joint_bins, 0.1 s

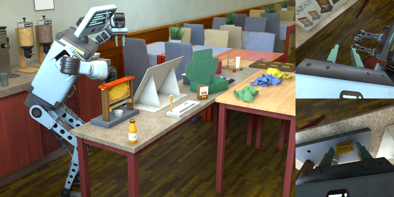R joints -20 110 41 136 76 -73 95, 403 -337 58, 18 -10 -98, 50 87 0, 69. L joints 150 60 -74 123 -51 90 -7, 364 189 340, 6 -41 -91, -99 -17 1, 38. Torso joints 318. Base. Camera 755 -2476 791, -7 95 -31, 100 7 -1

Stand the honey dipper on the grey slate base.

137 126 131 130 138 121 125 131 128 128 128 128 128 128 128 88 128 128 128 128
